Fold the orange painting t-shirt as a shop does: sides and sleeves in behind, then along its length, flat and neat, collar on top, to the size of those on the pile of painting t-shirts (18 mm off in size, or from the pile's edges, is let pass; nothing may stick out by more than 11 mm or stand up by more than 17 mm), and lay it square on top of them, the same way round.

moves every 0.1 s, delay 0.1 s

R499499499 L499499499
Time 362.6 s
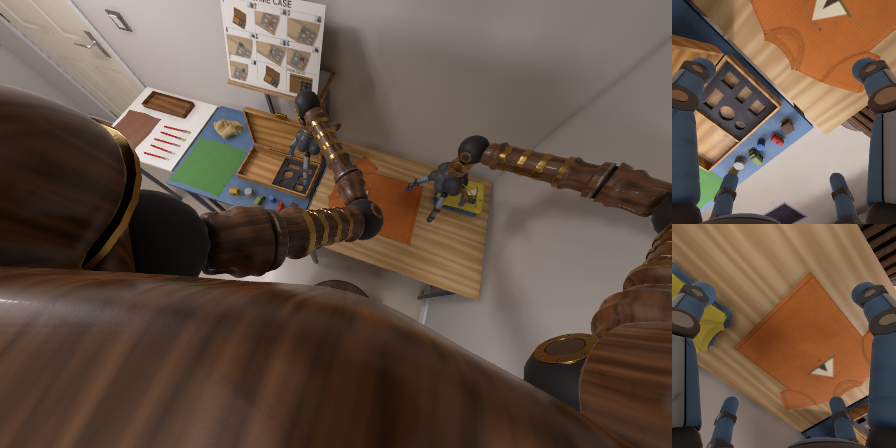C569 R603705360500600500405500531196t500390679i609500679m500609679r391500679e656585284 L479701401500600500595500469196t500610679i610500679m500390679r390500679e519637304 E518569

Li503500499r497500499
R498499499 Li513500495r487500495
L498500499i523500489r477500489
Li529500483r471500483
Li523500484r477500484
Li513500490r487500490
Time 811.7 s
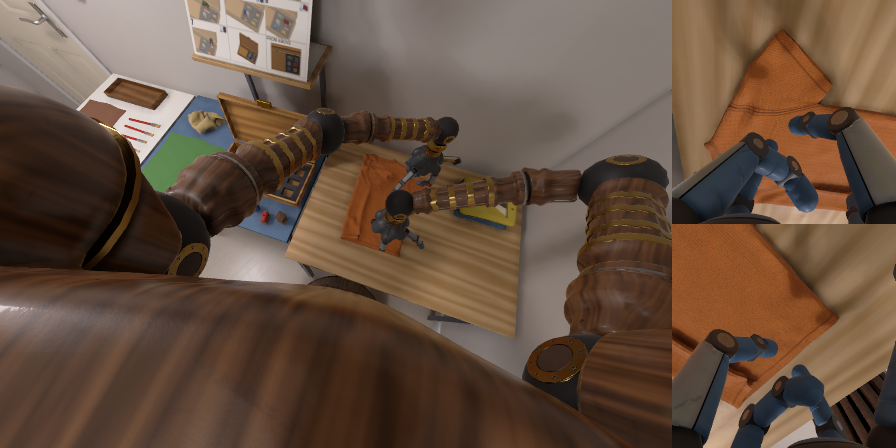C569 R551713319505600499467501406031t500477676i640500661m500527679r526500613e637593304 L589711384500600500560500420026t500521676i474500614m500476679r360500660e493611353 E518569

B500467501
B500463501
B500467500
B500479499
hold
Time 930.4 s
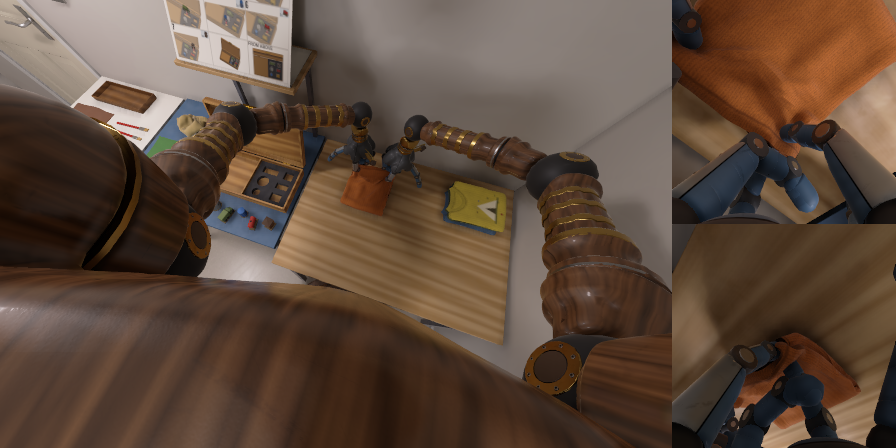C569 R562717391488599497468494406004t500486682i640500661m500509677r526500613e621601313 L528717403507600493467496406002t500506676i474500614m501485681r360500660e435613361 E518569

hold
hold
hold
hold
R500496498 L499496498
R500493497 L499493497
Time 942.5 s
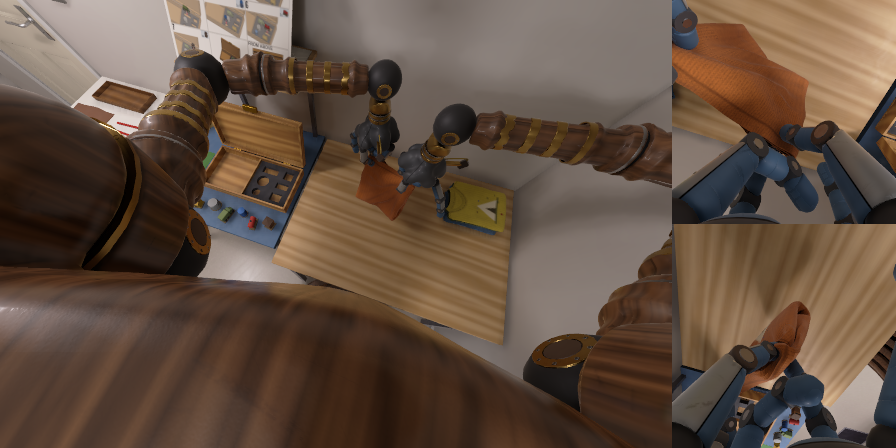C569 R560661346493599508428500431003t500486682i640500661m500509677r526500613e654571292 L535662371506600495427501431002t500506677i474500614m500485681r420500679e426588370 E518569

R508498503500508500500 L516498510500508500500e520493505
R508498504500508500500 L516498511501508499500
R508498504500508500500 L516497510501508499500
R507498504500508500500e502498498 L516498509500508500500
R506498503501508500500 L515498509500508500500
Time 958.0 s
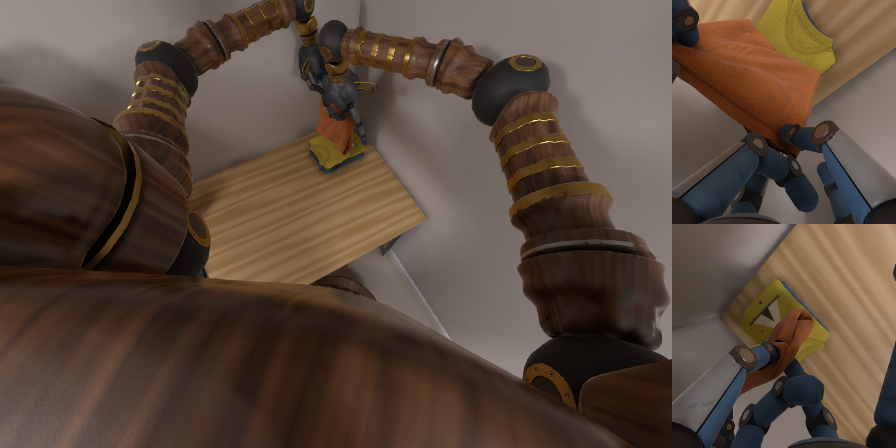C569 R510658419512597519415520452003t500486682i640500661m501508677r526500613e578571337 L492658451522598502415520452002t500507677i474500614m499485681r420500679e412583366 E518569

R505498501501501500500 L506498501
R503499500
hold
L501499499
hold
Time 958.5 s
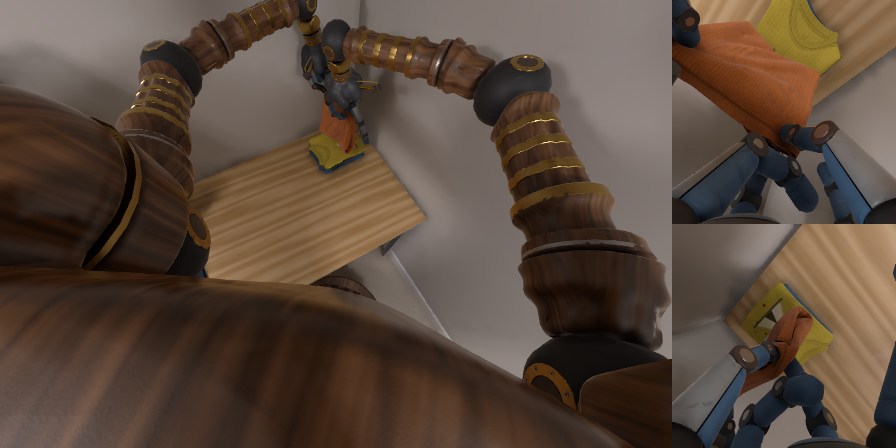C569 R512658421513597520414521453003t500486682i640500661m501508677r526500613e579571336 L494658452522597502414521453002t500507677i474500614m499485681r420500679e414583367 E518569

hold
hold
hold
R502498498 L501498497
R503498497 L502498497
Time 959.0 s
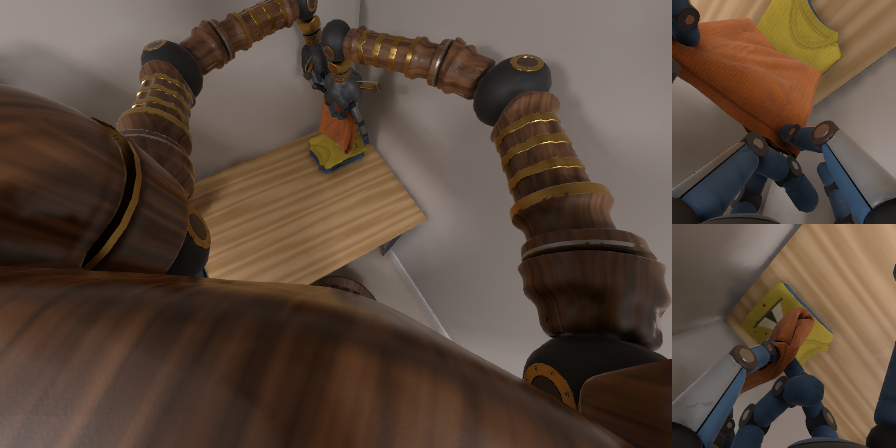C569 R512658421513597520414521453003t500486682i640500661m501508677r526500613e579571336 L495658452522597502414521453002t500507677i474500614m499485681r420500679e414583367 E518569

L502498498
hold
hold
hold
hold
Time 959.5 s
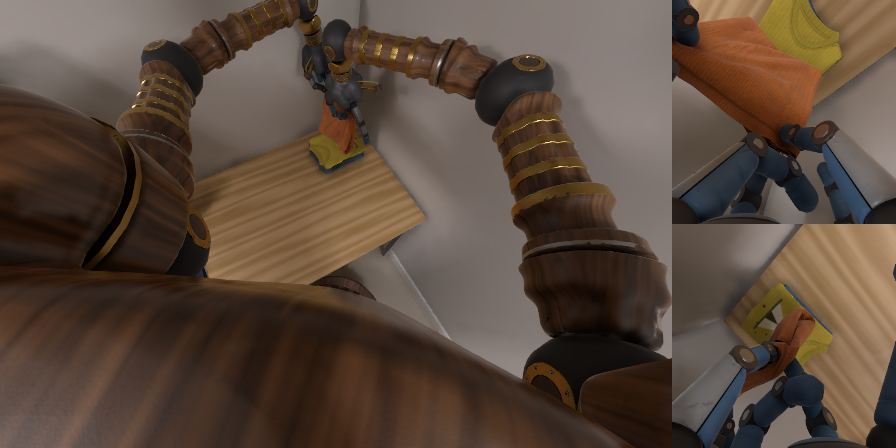C569 R512658420513597520414521453003t500486682i640500661m501508677r526500613e580571336 L495658452522597502414521453002t500507677i474500614m499485681r420500679e414583367 E518569

E500490
E499467
E499442
E499430
E499439
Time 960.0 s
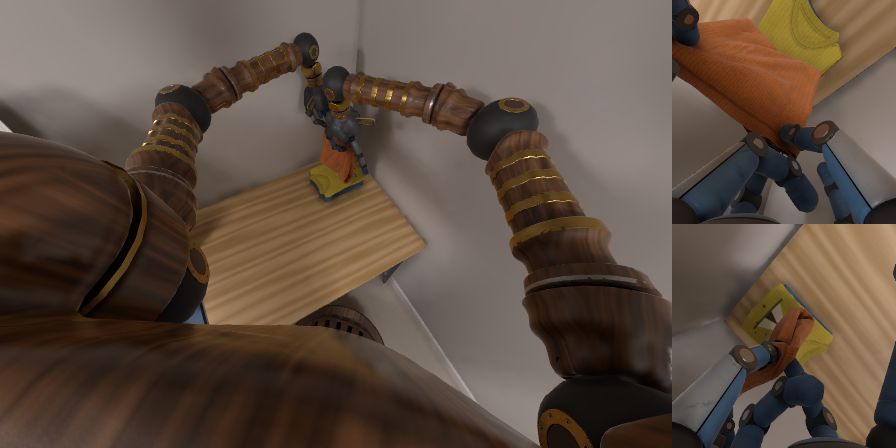C560 R512660418513597520415521452003t500486682i640500661m501508677r526500613e579573334 L494660449522597503415521452002t500507677i474500614m499485681r420500679e414585364 E518560

hold
hold
hold
hold
hold
hold
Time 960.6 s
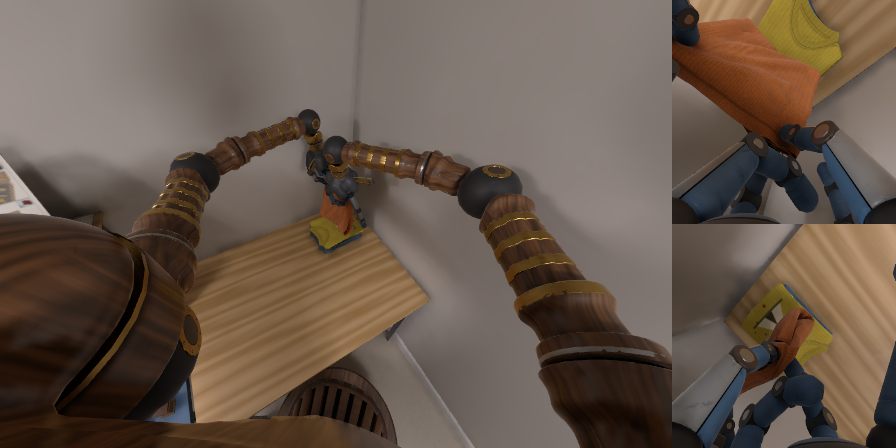C551 R511664415513597520415521452003t500486682i640500661m501508677r526500613e579576332 L493663446522597503415521452002t500507677i474500614m499485681r420500679e413588361 E518550

hold
R502499499 L502498499
R503499500 L503498500e508498502
R505499501 L505499501e511499503
R506498501500500499500 L506499502501500499500e511500504
R508499502 L508499502
R509499504 L508498503
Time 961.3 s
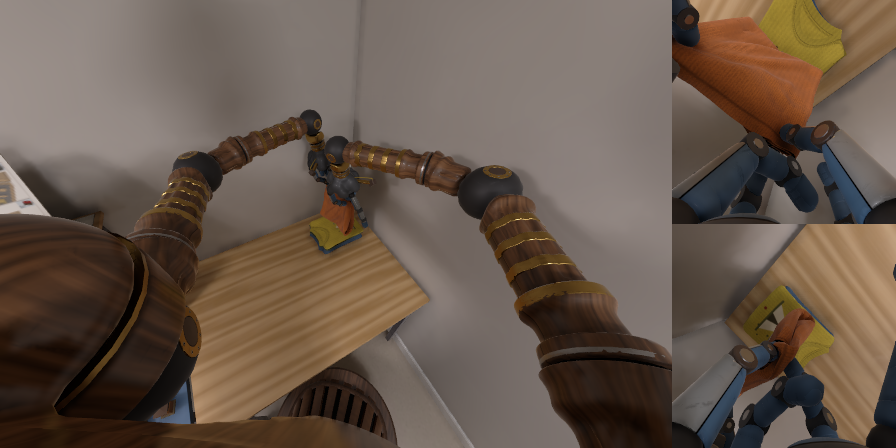C551 R512664416513597520415521452003t500486682i640500661m501508677r526500613e579576332 L495664448523597503415521452002t500507677i474500614m499485681r420500679e415588362 E518550

R510500505501500499500 L510499504
R511500505 L511499505501500499500
R512500505 L512500505
R513500505501500499500 L511500505501500499500
R512500505 L513500505
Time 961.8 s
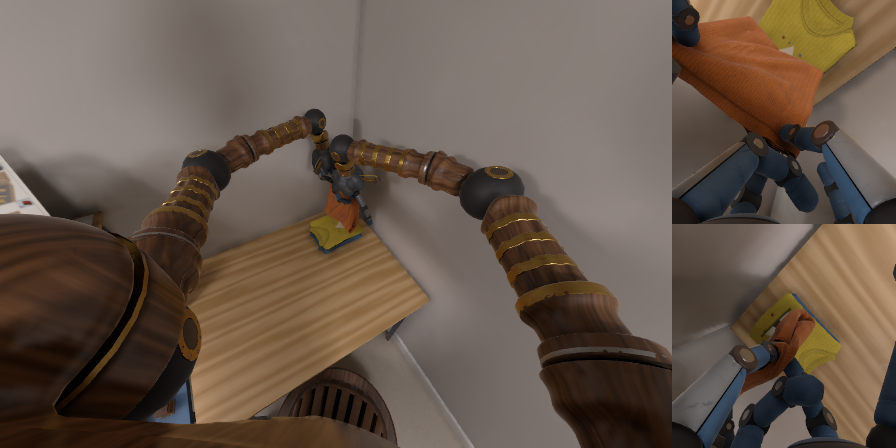C551 R518664420514597520415523452003t500486682i640500661m501508677r526500613e580577331 L500664451524597504415523452002t500507677i474500614m499485681r420500679e421588363 E518550

R512501505 L512501505
R512501505501500499500 L512501505501500499500
R512502504 L512502505
R511503504 L511503504
R510504504 L510504503501499499500
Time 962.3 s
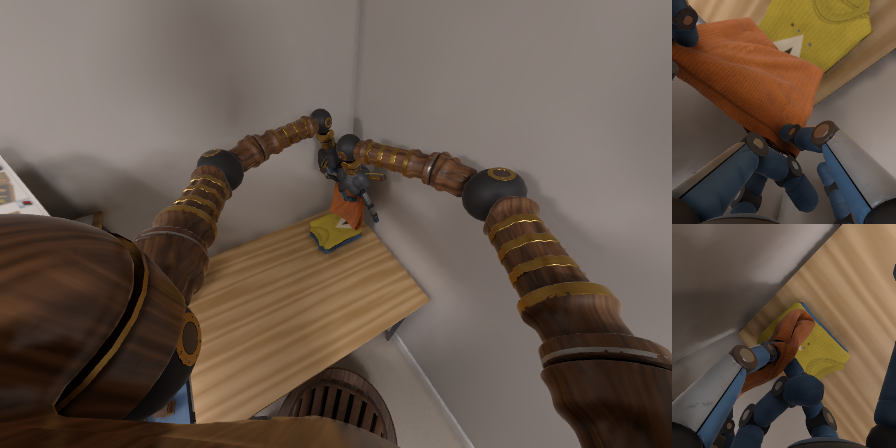C551 R524665423516596521416525452003t500486682i640500661m501508677r526500613e582578331 L506665455526597504415524453002t500507677i474500614m499485681r420500679e429589365 E518550

R509504503501500499500 L509503503
R508504502 L508503502501500500500
R507503502e494501501 L507503501
R506502501 L506503501
R504501500 L504501501
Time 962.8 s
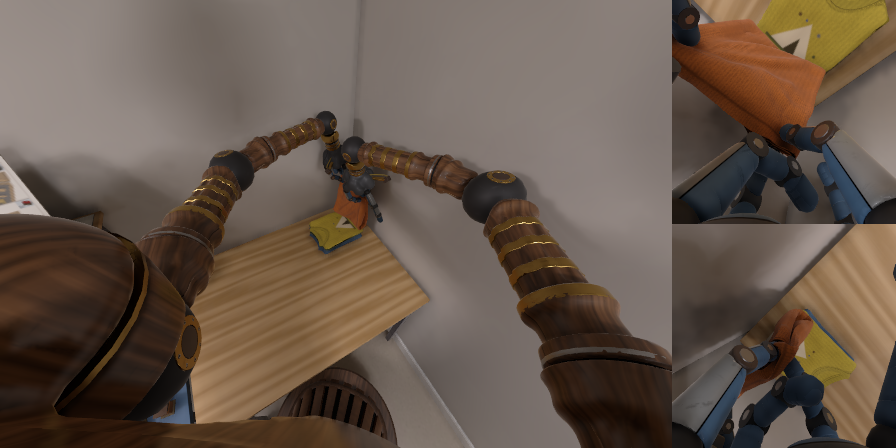C551 R529668426517596522416526452003t500486682i640500661m501508677r526500613e582578331 L511668457526596505416525452002t500507677i474500614m499485681r420500679e435590366 E518550

R503501499 L503500500
R502500499
hold
hold
hold
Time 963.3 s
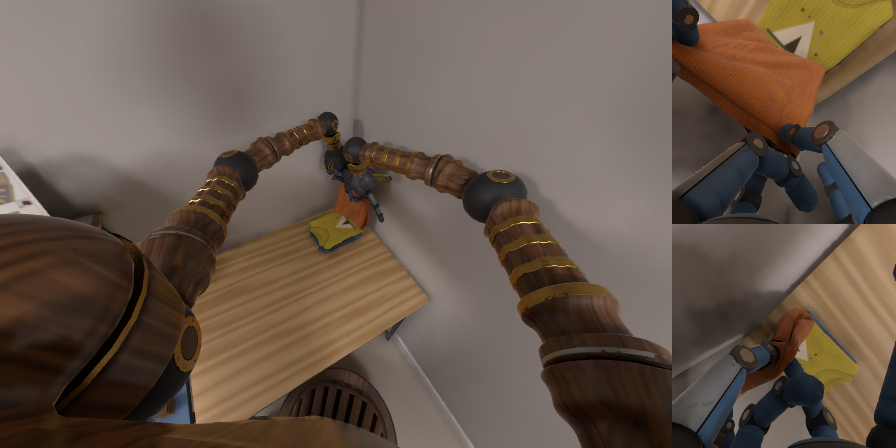C551 R530669427517596522416526452003t500486682i640500661m501508677r526500613e582579331 L512669458526596505416526452002t500507677i474500614m499485681r420500679e437590366 E518550

hold
hold
hold
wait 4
L500498498500500499500
R501498498500501500500 L500497498
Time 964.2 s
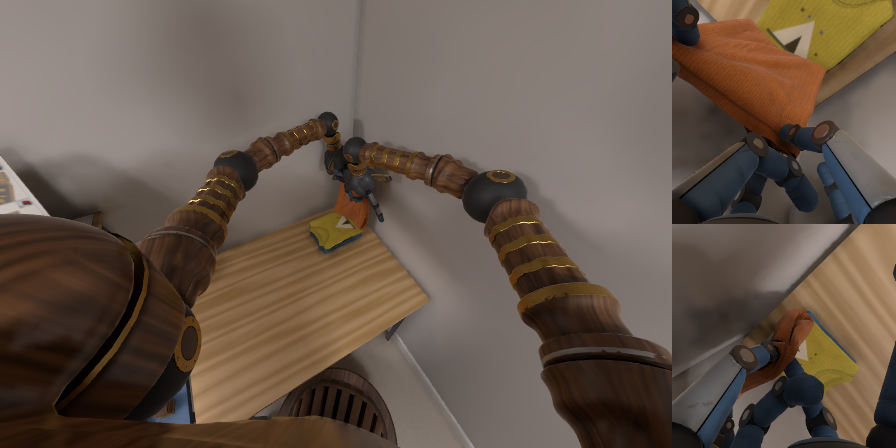C551 R530669427517596522416526452003t500486682i640500661m501508677r526500613e582579331 L512669458526596505416526452002t500507677i474500614m499485681r420500679e437590366 E518550

R501497498 L501496497501500498500
R500496498 L501494497502501497500
R500495498 L500494498502501497500e499499500
R501495498 L501494498502500497500
R501496498500501499500 L502494499502500496500
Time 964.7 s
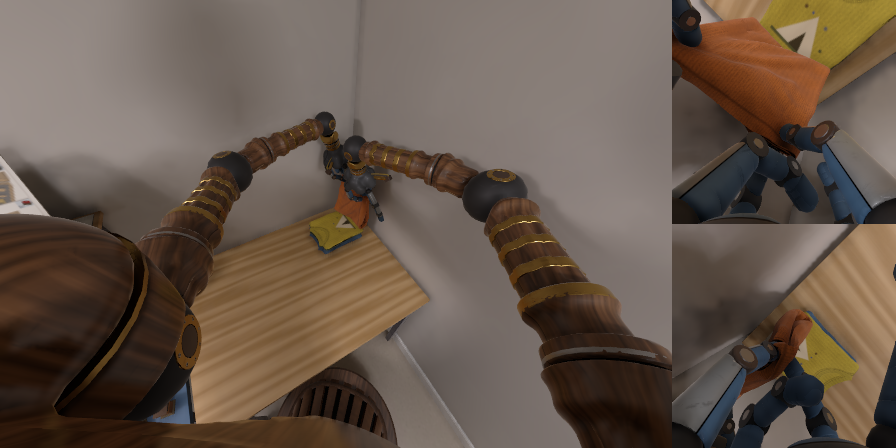C551 R530668427517596522416526453003t500486682i640500661m501508677r526500613e582578331 L512667458531595507417531454002t500507677i474500614m499485681r420500679e433590365 E518550

R501497498 L502496499502501496500
R500497498 L502497499502501496500
R501497498 L502498499502500496500
R501497498501501500500 L502498499503500495500
R501497498 L503499499503501495500
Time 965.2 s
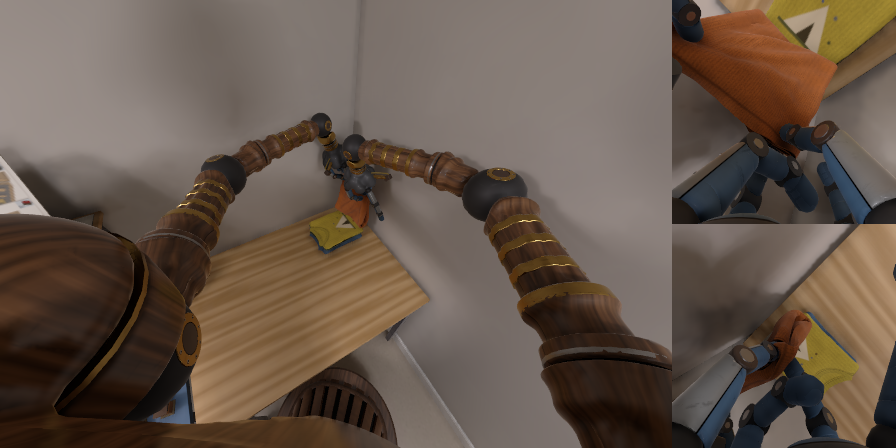C551 R530667427518596522415527454003t500486682i640500661m501508677r526500613e582577331 L514666459538592511419538456002t500506677i474500614m499485681r420500679e429592364 E518550

L503499500502501496500
R501498499 L504499500502501496500
R502498499500501500500 L504500500502500496500
L504501499502500497500
R501499498 L504500500502500497500
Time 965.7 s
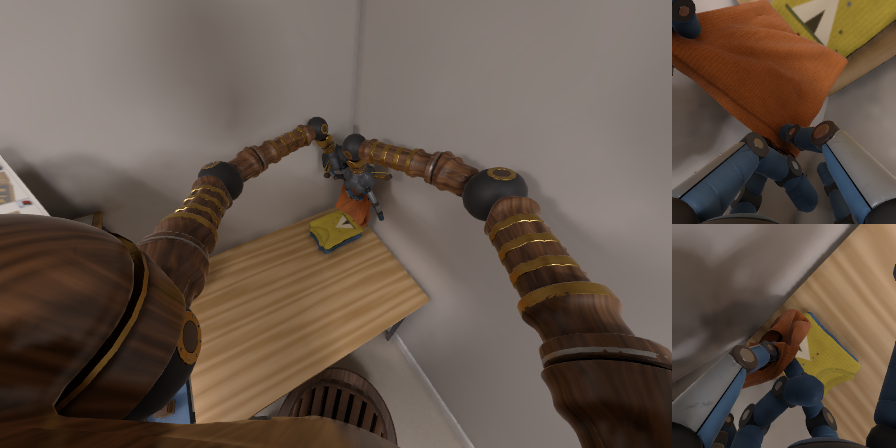C551 R530666427519596522415527455003t500486682i640500661m501508677r526500613e582577331 L515666460545588514422546458002t500506677i474500614m499485681r420500679e426596363 E518550

R502500498 L503500500502500497500
L502500499502501498500
hold
hold
hold
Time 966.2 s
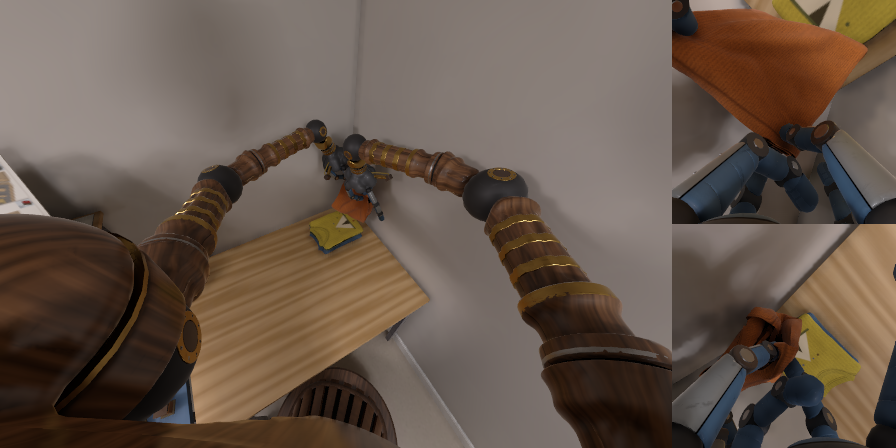C551 R531667427519596522415527455003t500486682i640500661m501508677r526500613e582577331 L517667461548586515423550460002t500506677i474500614m499485681r420500679e425598362 E518550

hold
hold
hold
hold
hold
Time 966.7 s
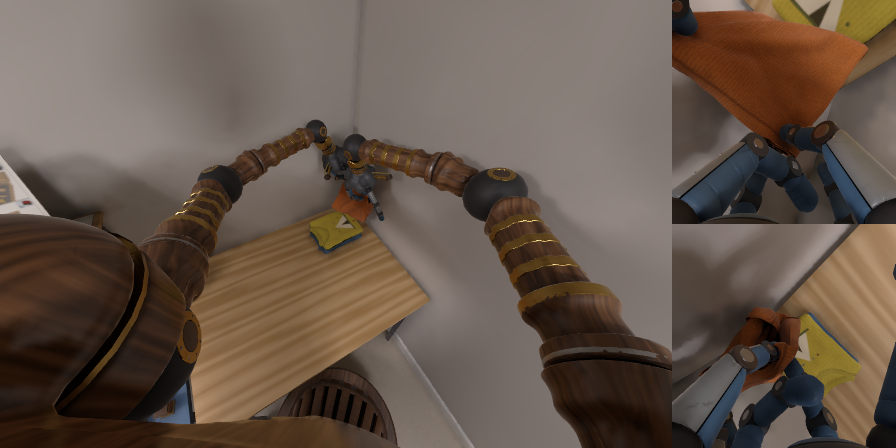C551 R531667427519596522415527455003t500486682i640500661m501508677r526500613e582577331 L517667461548586515423550460002t500506677i474500614m499485681r420500679e425598362 E518550

hold
hold
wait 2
R503500495502500499500 L503497495501499500500
R506501492503500499500 L506495492501498501500
R506502490503499500500 L506494489502498502500
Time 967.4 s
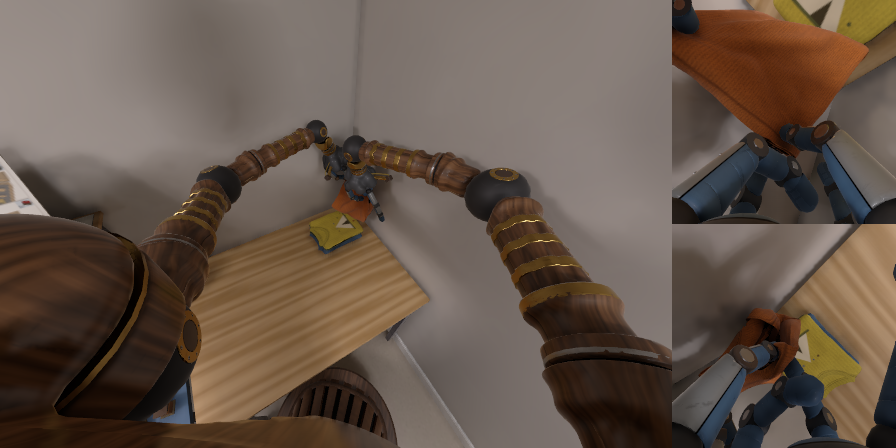C551 R531667426520595523415529456003t500486682i640500661m501508677r526500613e583577331 L517667460548586517423550460002t500506677i474500614m499485681r420500679e424598361 E518550

R505503490503499500500 L505494489503498502500
R504504490504499500500 L503495489
R503504489504499500500 L502495489502499501500e497497500
R503504489503498500500 L503496488502498502500e497495500
R503504489503498500500 L502496488502498502500
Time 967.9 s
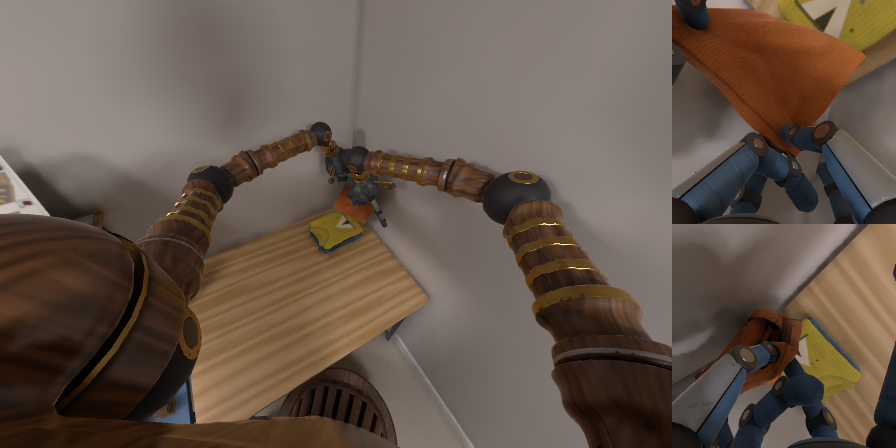C551 R533670422519593530416532456003t500486682i640500661m501508677r526500613e591578329 L519665455544587522423549459002t500506677i474500614m499485681r420500679e419598361 E518550

R503505489503499499500 L502497487502498502500
R502505489503499499500 L501497488502498501500
R499505490503499499500 L499498489
R498506491503499499500 L497499490501499501500
R497507491502499499500 L496500490
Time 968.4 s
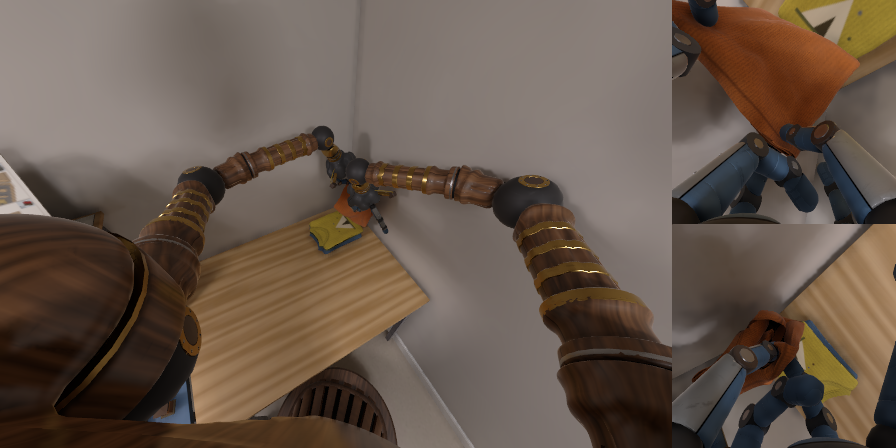C551 R533673417520591536418536456003t500486682i640500661m501508677r526500613e597579328 L519664450541587526423549458002t500506677i474500614m499485681r420500679e414597359 E518550

R496506490501499498500e495502501 L494501489
R494506489502499498500e492501503 L492502488500499500500
R492506489502499498500 L490504487501499500500
R490507488 L488506486e489503495
R489506489501500498500 L488506486e489503494
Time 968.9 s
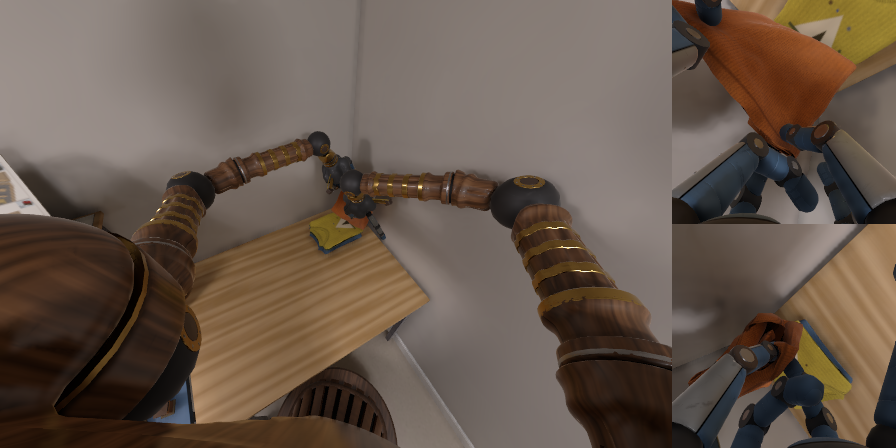C551 R530677412522589540420540455003t500486682i640500661m501508677r526500613e596579328 L514666444540587528424549458002t500506677i474500614m499485681r420500679e407599356 E518550

R489507489502500498500 L487506487500499500500
R489506489501499498500 L488507488
R494503493 L493504492
hold
hold
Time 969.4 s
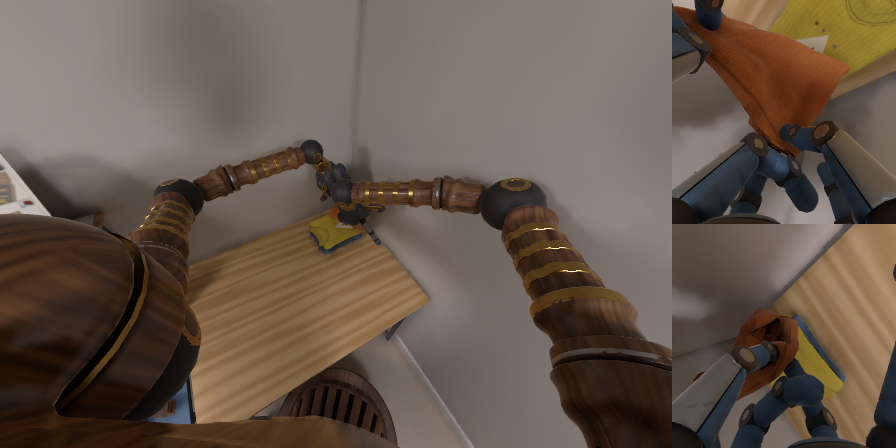C551 R525680408524588541421543455003t500486682i640500661m501508677r526500613e592582329 L509670439540587528424549457002t500506677i474500614m499485681r420500679e400601352 E518550

hold
hold
hold
R500498498501500500500
hold
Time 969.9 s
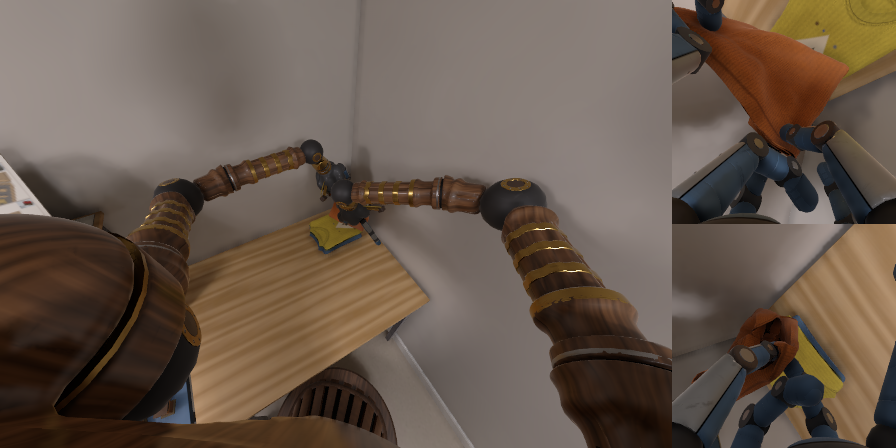C551 R525680408524588541421543455003t500486682i640500661m501508677r526500613e592582329 L509670439540587528424549457002t500506677i474500614m499485681r420500679e400601352 E518550

hold
hold
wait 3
R499499497 L499499497
R498500495 L496500495
R496500494500500499500 L494501495
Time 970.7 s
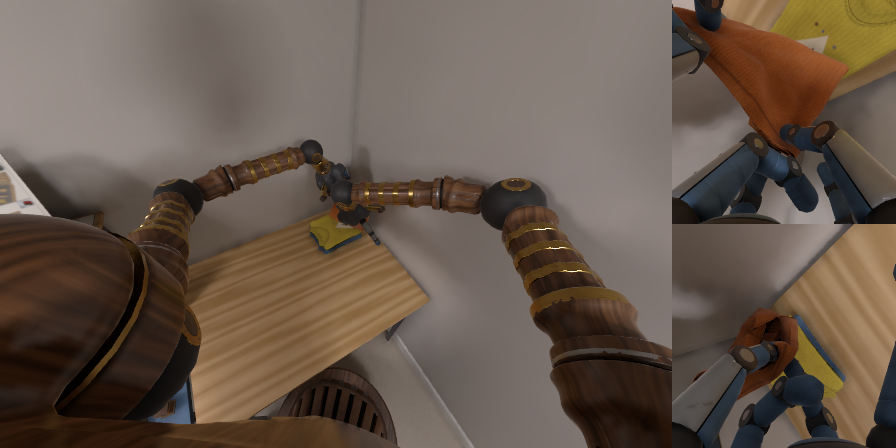C551 R525680408524588542421543456003t500486682i640500661m501508677r526500613e592582329 L508670439540587528424549457002t500506677i474500614m499485681r420500679e400601352 E518550

R494501495500501498500 L493502495500500499500
R492501495500501497500 L492503495500501498500
R492502495501500497500 L490503495
R491502495501500497500 L489504494500501499500
R490502494500501497500 L489505494499501498500
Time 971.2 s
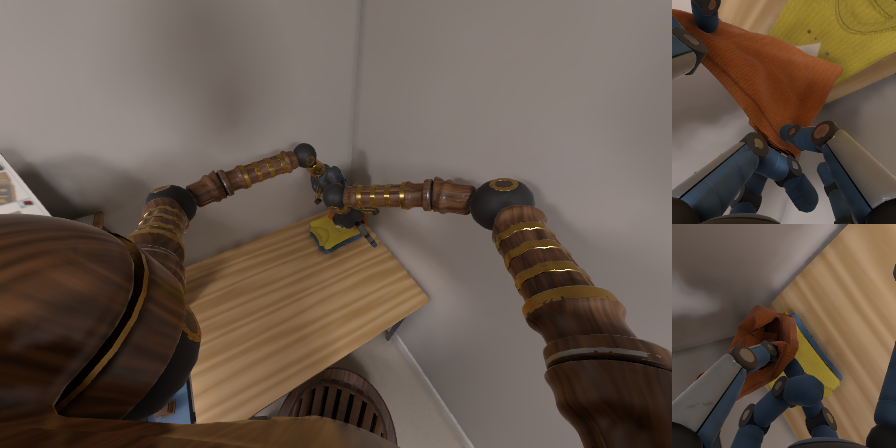C551 R521681406528586542423546456003t500486682i640500661m501508677r526500613e588582330 L504672437542586528425550458002t500506677i474500614m499485681r420500679e396604348 E518550

R489502494500501497500 L488505494
R488503494500501497500 L486505494500500498500e491504493
R488504494501501497500 L486506494500501498500
R486504494501500497500 L485507494500501498500
R486503494500501497500 L485507494499501498500
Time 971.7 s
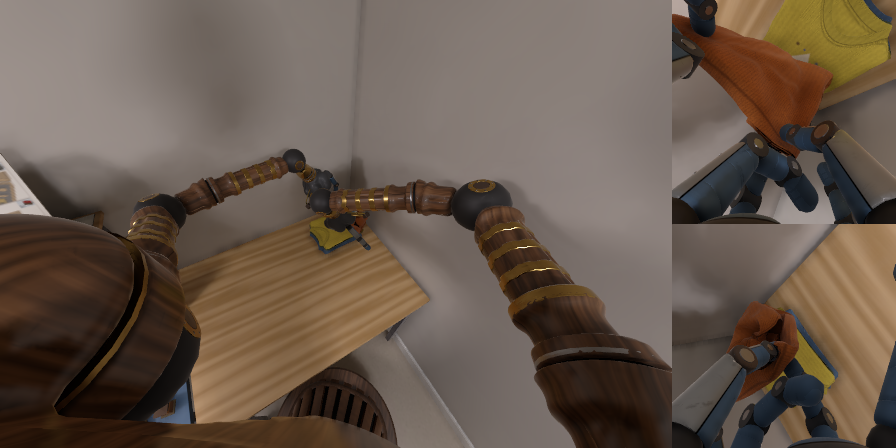C551 R514683403534584542425551458003t500486682i640500661m501508677r526500613e579584331 L496675434546585526426553458002t500506677i474500614m499485681r420500679e390606343 E518550

R486503494500501498500 L485507494499501498500
R484504494500501498500e475504501 L485507495
R486505495500501497500 L485508495500500499500
R485504495 L486508495500501498500
R486505495500500498500 L485508496500501498500
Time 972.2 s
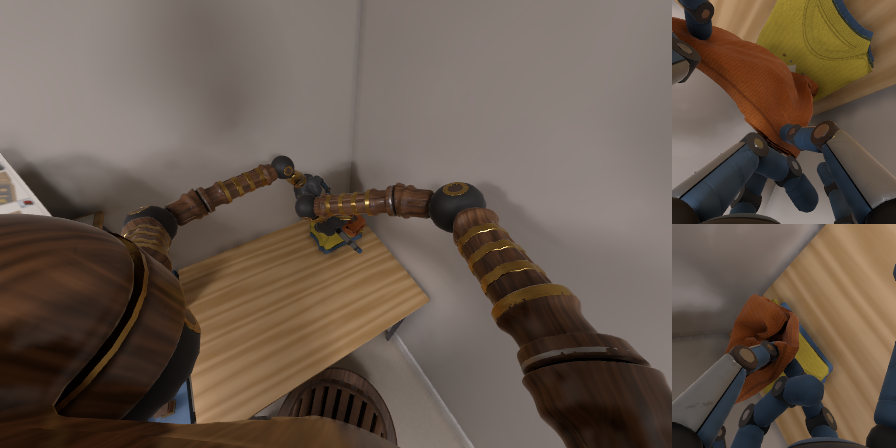C551 R506686401539583541427555459003t500486682i640500661m501508677r526500613e567586332 L488680432549584525427555459002t500506677i474500614m499485681r420500679e384611337 E518550

R487504496 L487507497
R487504496500501499500 L488507497500500499500
R489503497501501499500 L489506497500501499500
R490503496501500498500 L490506497500501499500
R492502497500500499500 L491504497499500499500e498502497
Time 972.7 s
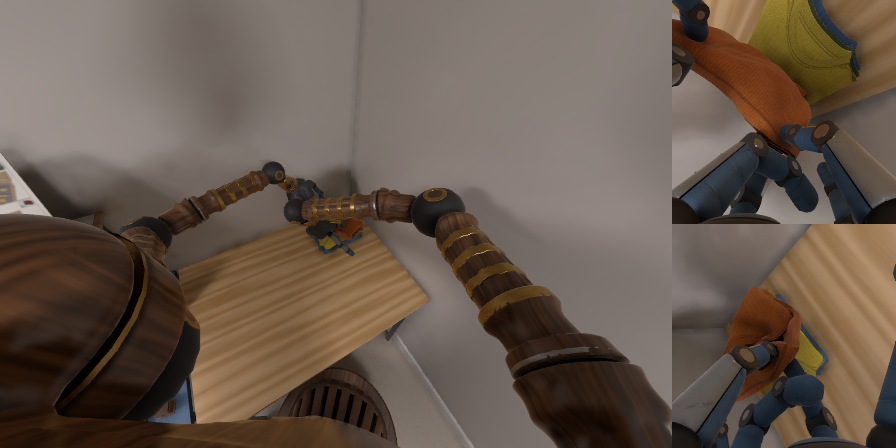C551 R499689400541581541428557460003t500486682i640500661m501508677r526500613e558590331 L481685431552582524428557460002t500506677i474500614m499485681r420500679e381615331 E518550

R493502497 L493503497e499500499
R497501498500500500500
hold
L501499499
hold
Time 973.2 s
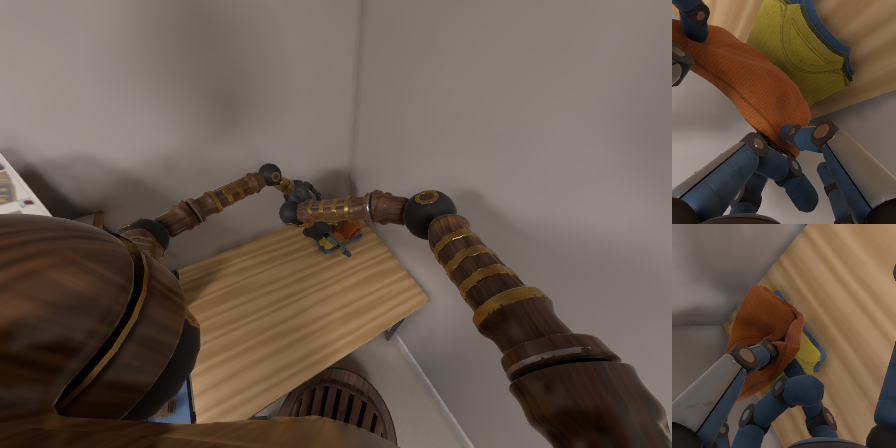C551 R497690399542581540429557459003t500486682i640500661m501508677r526500613e554591330 L478686430552582524429557459002t500506677i474500614m499485681r420500679e380615330 E518550

hold
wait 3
R498500498 L498500498501500499500
R495501497500501499500 L496502497
R493503496 L493504496
R492504496 L491505496500501499500
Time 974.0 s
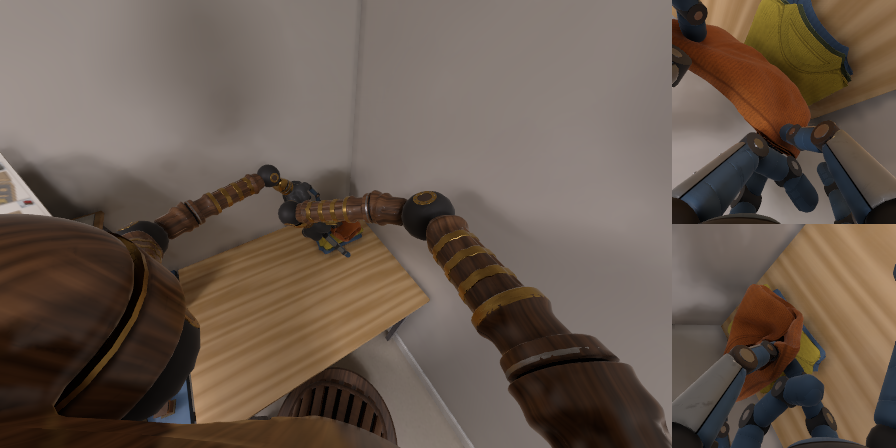C551 R495691399543581540429557460003t500486682i640500661m501508677r526500613e552592330 L477687430553581524429558460002t500506677i474500614m499485681r420500679e379617329 E518550

R491504496501500499500 L491507496
R491505496 L491508496
R490507496 L489508497500500499500
R489508496500500499500 L489509497
R490508497e477506494 L490511496500500499500
